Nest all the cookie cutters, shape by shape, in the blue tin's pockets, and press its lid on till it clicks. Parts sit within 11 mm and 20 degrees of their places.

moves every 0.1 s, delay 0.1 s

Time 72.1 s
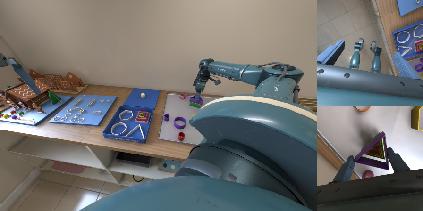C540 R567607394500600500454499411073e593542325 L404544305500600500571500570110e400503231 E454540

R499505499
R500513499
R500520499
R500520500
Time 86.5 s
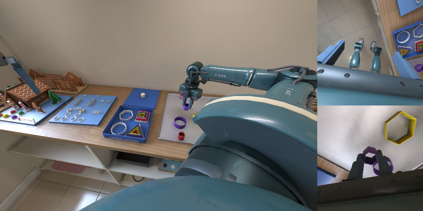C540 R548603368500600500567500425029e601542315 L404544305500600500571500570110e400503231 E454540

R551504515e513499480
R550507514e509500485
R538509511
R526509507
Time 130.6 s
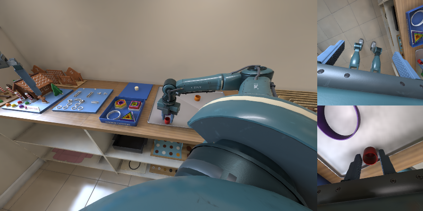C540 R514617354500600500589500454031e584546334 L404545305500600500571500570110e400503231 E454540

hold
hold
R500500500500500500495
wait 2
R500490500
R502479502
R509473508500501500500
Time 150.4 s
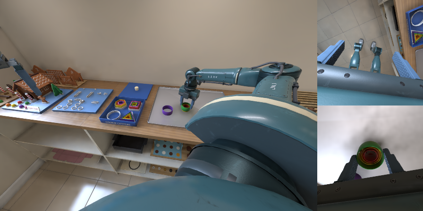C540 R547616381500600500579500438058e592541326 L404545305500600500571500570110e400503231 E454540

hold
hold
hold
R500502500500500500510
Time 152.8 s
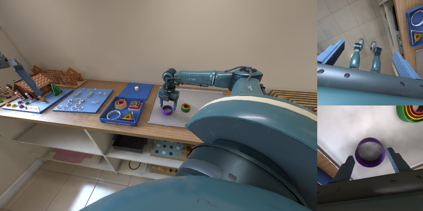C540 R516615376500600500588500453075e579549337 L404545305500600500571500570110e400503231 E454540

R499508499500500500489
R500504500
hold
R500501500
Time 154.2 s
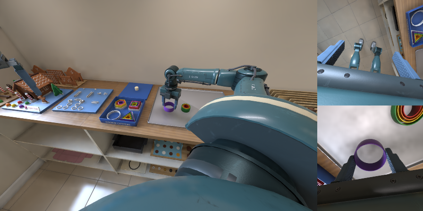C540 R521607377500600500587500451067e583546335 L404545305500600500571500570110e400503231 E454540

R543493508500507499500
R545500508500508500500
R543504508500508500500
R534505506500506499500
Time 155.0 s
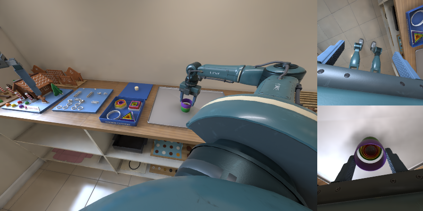C540 R547608381500600500579500439067e594541324 L404545305500600500571500570110e400503231 E454540

hold
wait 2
R500502500
R500506500
R500514500
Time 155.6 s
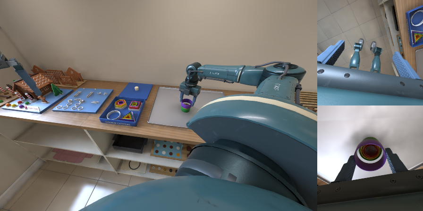C540 R547608381500600500579500439067e593541325 L404545305500600500571500570110e400503231 E454540

R500520499
R500519499
R500515500
R500508500
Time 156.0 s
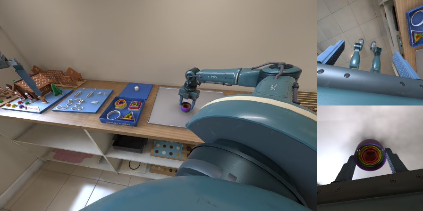C540 R547616381500600500579500439067e592541326 L404545305500600500571500570110e400503231 E454540

hold
hold
R500502500500500500510
R501502500500500500508
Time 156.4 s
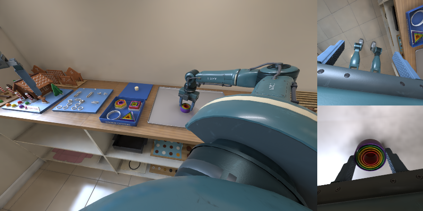C540 R546617381500600500579500439068e592541326 L404545305500600501571500570110e400503231 E454540

hold
R500499500
R499494500
R499485501
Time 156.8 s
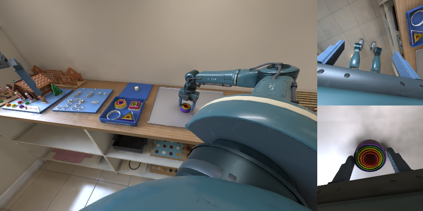C540 R547617381500600500579500439074e592541326 L404545305500600500571500570110e400503231 E454540

R496483502500497500500
R491490504500490500500
R489497505500488500460
R490500505500490500460
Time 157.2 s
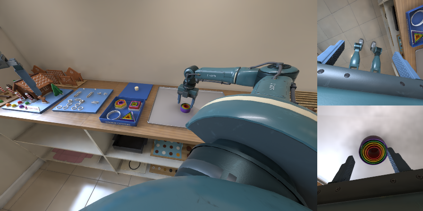C540 R543612383500600500585500448069e591542327 L404545305500600500571500570110e400503231 E454540

R494500503500494500464
R498500501500497500500
hold
hold
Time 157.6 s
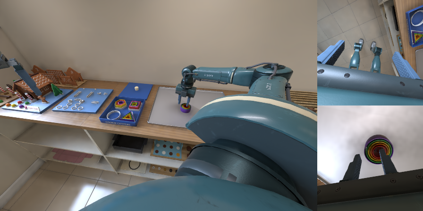C540 R542612384500600500589500454034e590542328 L404545305500600500571500570110e400503231 E454540

hold
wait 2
R500502500
R500505500
R500509500
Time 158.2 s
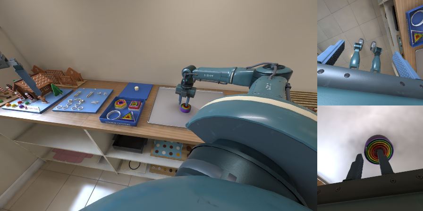C540 R542613384500600500588500453033e590543328 L404545305500600500571500570110e400503231 E454540

R500511500
R500509500
R500506500
R500503500
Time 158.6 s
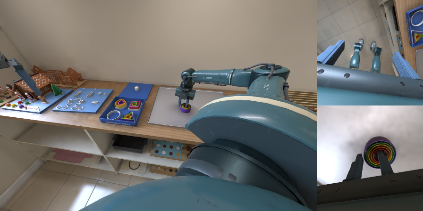C540 R542617384500600500588500453033e589543329 L404545305500600500571500570110e400503231 E454540

hold
hold
R500500500500500500477
hold
hold
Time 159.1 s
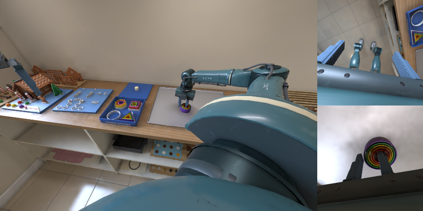C540 R542617384500600500588500453024e589543329 L404545305500600500571500570110e400503231 E454540

hold
hold
hold
hold
R500500500500500500507
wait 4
R500493500
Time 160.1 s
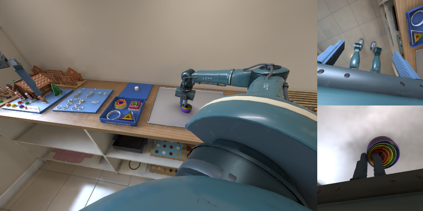C540 R542617384500600500588500453014e589543329 L404545305500600500571500570110e400503231 E454540

R500486500
R500478500
R500475500
R500478500
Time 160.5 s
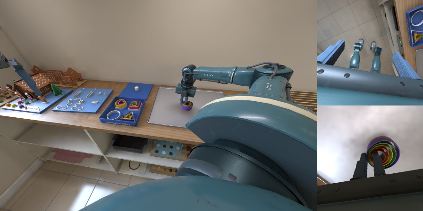C540 R542608383500600500588500453014e591542328 L404545305500600500571500570110e400503231 E454540

R500484501
R500492501
R500498500
hold
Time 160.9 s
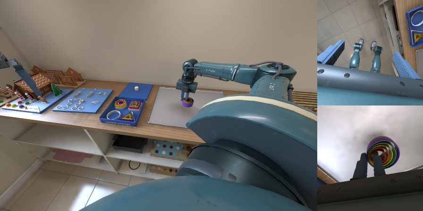C540 R542604384500600500588500453014e591542327 L404545305500600500571500570110e400503231 E454540

hold
B504500503
B515501513
B529502527
B542503539
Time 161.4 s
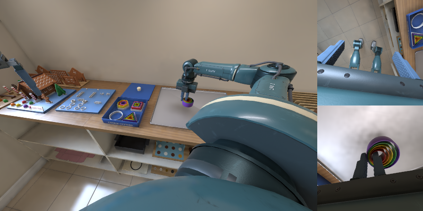C540 R542604384499600500589501453014e590542328 L404544305500600501571500570110e399503231 E454540

B552504548
B556504552
B555504550
B549504545
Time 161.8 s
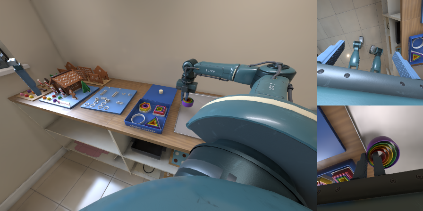C540 R542604383500600500589500453014e591542327 L404545305500600500571500570110e400503230 E454540

B538503536
B524502523
B510501509
hold
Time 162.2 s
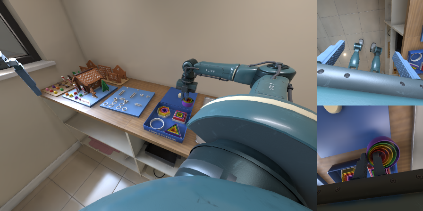C540 R542604383500600500588500453014e591542327 L404545305501600500571499570110e400503230 E454540

hold
hold
hold
hold
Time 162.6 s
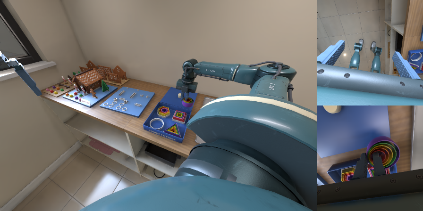C540 R542604384500600500589500453014e591542327 L404545305500600500571500570110e400503231 E454540

hold
R493500494500496500500
R485500488500492500500
R477500482500488500500
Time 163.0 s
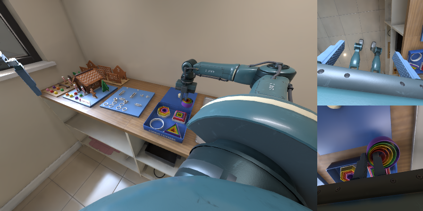C540 R539604381500600500591500459014e591542328 L404545305500600500571500570110e400503231 E454540

R471499477500484500500
R468499474500483500500
R467500474499483500500
R467500474499483500500
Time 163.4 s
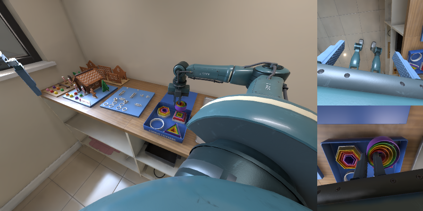C540 R525604371500600500598500483014e588543331 L404545305500600500571500570110e400503231 E454540

R467500474500482501500
R468499475500482501500
R468499475499483500500
R468500474499483500500
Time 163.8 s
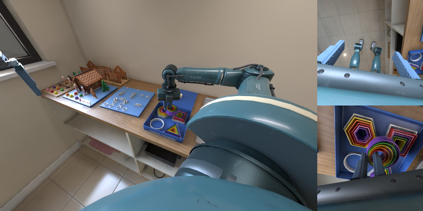C540 R510604360500600500600500510014e581547336 L404545305500600500571500570110e400503231 E454540

R468500474500483500500
R468500475500483500500
R470500477500484500500e475506513
R478503483500487501500
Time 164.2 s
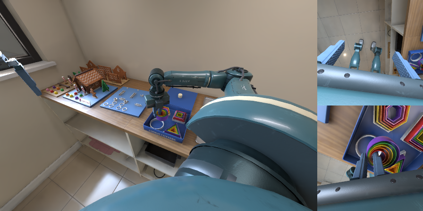C540 R496604349500600500594500535014e570550342 L404545305500600500571500570110e400503231 E454540

R488506490500492501500
R496505496499496500500
hold
R500500500
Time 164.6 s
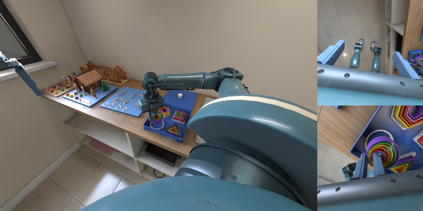C540 R493606347500600500590500543014e568552343 L404545305500600500571500570110e400503231 E454540

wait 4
R501499500
hold
hold
R500500500
hold
R500502500
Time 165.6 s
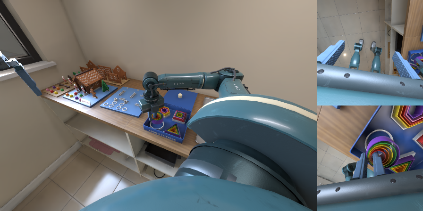C540 R493606346500600500591500542014e568551343 L404545305500600500571500570110e400503231 E454540

R499506500
R499512501
R499519501
R500520500
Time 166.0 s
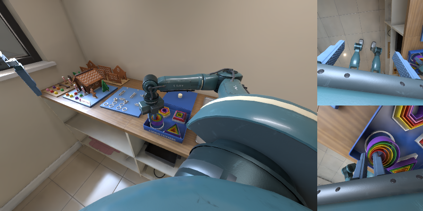C540 R493611347500600500591500542014e567553343 L404545305500600500571500570110e400503231 E454540

R500515499
R500511500
R500509500
R500506500
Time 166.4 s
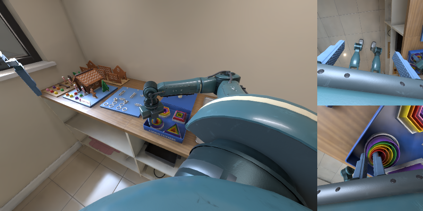C540 R493617347500600500591500542014e567555343 L404545305500600500571500570110e400503231 E454540

hold
hold
hold
R500501500500500500529
hold
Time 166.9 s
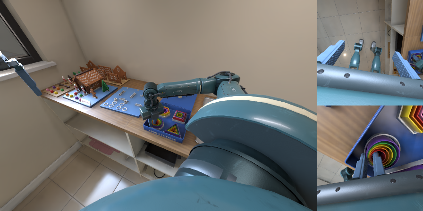C540 R493617347500600500591500542016e567555343 L404545305500600500571500570110e400503231 E454540

hold
hold
hold
hold
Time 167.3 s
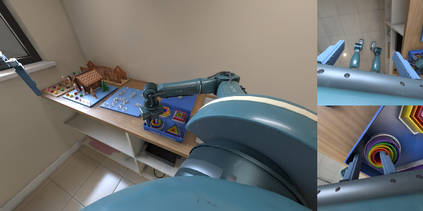C540 R493618347500600500591500542043e567555343 L404545305500600500571500570110e400503231 E454540

R501494500
R501484500
R503473502500503500500
R510466505500509500500
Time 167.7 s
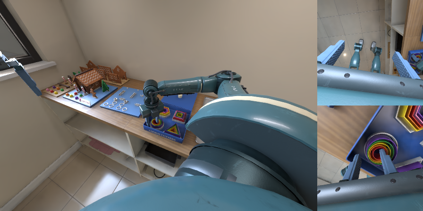C540 R493611347500600500591500541043e568553343 L404545305500600500571500570110e400503231 E454540

R516466507500514500500
R519471508500516500500
R520479508500517499500
R520488508500517499500
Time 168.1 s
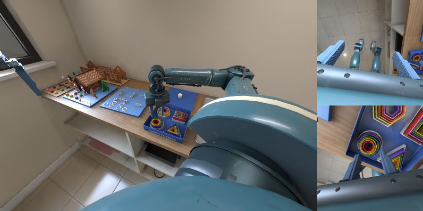C540 R501598350500600500598500518043e575548339 L404545305500600500571500570110e400503231 E454540

R519496508500517500500
R519500508500518500500
R519502508500517500500
R520504508500516500500
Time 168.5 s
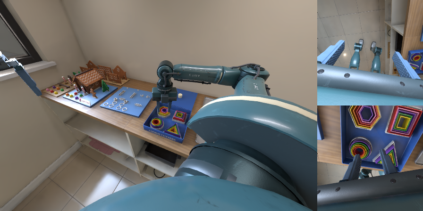C540 R510597353500600500600500492043e582545335 L404545305500600500571500570110e400503231 E454540

R518504507500515500500
R513503506500511500500
R508502504500506500500
R503501502500503500500
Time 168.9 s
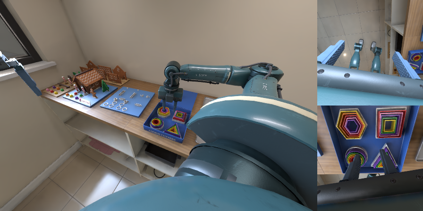C540 R516599356500600500597500475043e587543331 L404545305500600500571500570110e400503231 E454540

R500500500
hold
hold
R504501510
R510502522
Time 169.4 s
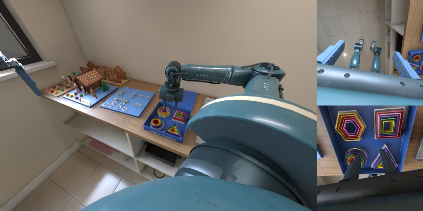C540 R516599356500600500597500474043e587543331 L404545305500600500571500570110e400503231 E454540

R515504534
R518504543
R520504547500501499500
R521505548
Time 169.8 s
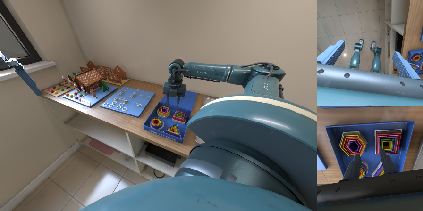C540 R524600372499600500597500474043e586544332 L404545305500600501571500570110e400503231 E454540

R521505548
R520505548
R520505548
R520505548e480505513
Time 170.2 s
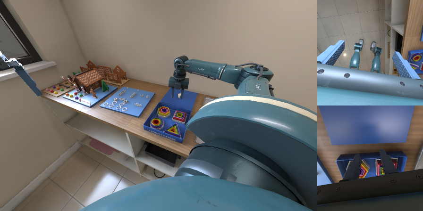C540 R533602393500600499596500473043e580547337 L404545305500600501571500570110e400503231 E454540

R521505548501501499500
R519507544
R513514529
R506517515
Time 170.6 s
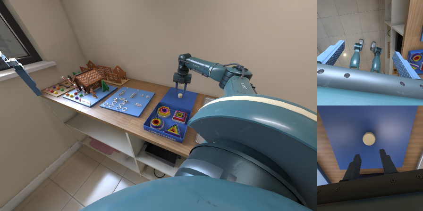C540 R542606412500600499596500472043e568550343 L404545305500600501571500570110e400503231 E454540

R502512506
R500504502501500500500
hold
hold
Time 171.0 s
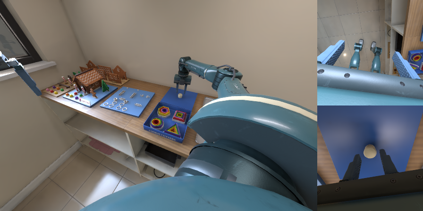C540 R543610414500600500596500472043e567551344 L404545305500600500571500570110e400503231 E454540

R500505500
R500510500
R499515500
R500517500
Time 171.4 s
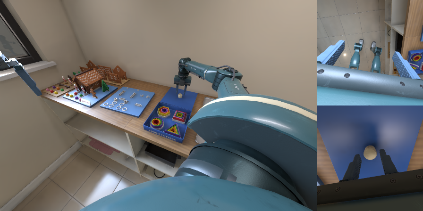C540 R543613415500600500596500472043e566552344 L404545305500600500571500570110e400503231 E454540

R500515499
R500511499500500500482
R499506500
R499502500
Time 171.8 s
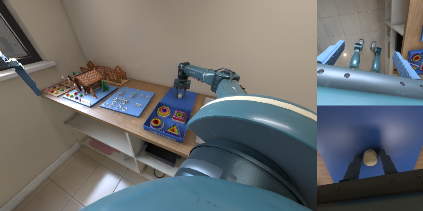C540 R543619414500600500596500472034e566554344 L404545305500600500571500570110e400503231 E454540

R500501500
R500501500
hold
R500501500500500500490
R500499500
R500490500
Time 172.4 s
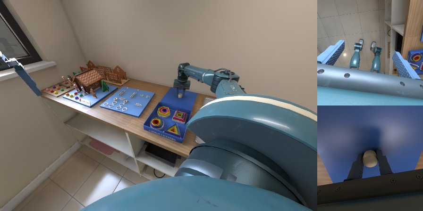C540 R543619414500600500596500472030e566554344 L404545305500600500571500570110e400503231 E454540

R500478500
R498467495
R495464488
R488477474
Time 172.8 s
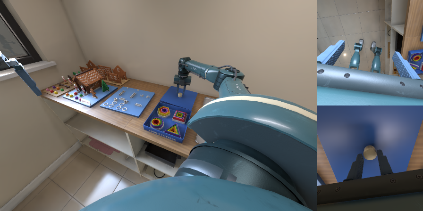C540 R542606412500600500596500472029e570549342 L404545305500600500571500570110e400503231 E454540

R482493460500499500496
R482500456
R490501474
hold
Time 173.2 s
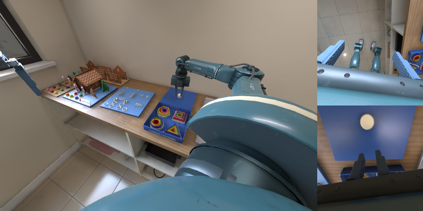C540 R535604397501600501596500473025e580547337 L404545305500600500571500570110e400503231 E454540

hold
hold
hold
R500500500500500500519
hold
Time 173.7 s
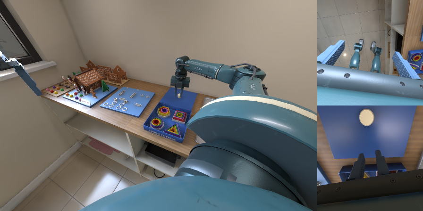C540 R535604397500600501596500473025e580547337 L404545305500600500571500570110e400503231 E454540

hold
hold
hold
hold
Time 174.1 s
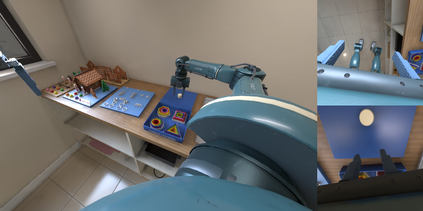C540 R535604397500600501596500473044e580547337 L404545305500600500571500570110e400503231 E454540

R501499503500502500500
R503498508500505500500
R506497515500509500500
R509497521500514500500
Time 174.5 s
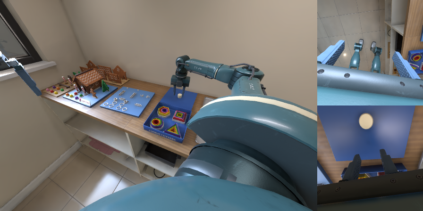C540 R537603401500600500594500466044e578547338 L404545305500600500571500570110e400503231 E454540

R510501525500516500500
R510508525500517500500
R509514523501515500500
R507515517501511500500
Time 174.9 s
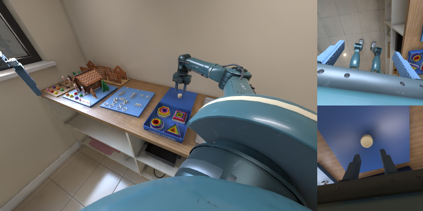C540 R541606411500600500583500444044e570550342 L404545305500600500571500570110e400503231 E454540

R505512511501507500500
R502506505500503500500
R501502501500501500500
R500500500
